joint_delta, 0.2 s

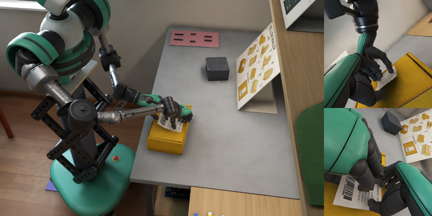R joints 71 24 -83 70 98 -53 -46, 529 6 892, 0 0 -100, 14 99 0, 36, tips 16 21 124, 21 72 125, 4 72 125, -12 73 121, -28 75 109. L joints 10 7 -51 108 -51 -72 59, 463 -6 912, 52 12 -85, -84 -8 -53, 24, tips 15 -28 124, 21 -66 125, 4 -66 125, -13 -67 122, -27 -68 109. Torso joints 321. Base. Camera 868 -988 2000, -28 66 -70, 93 38 -1

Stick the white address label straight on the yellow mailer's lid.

R498497497491499497498501t499500501i500500500m500501502r500500500l500500500 L500500500500500500500501t500501500i500501500m500501500r500500500l500500500 B500500500
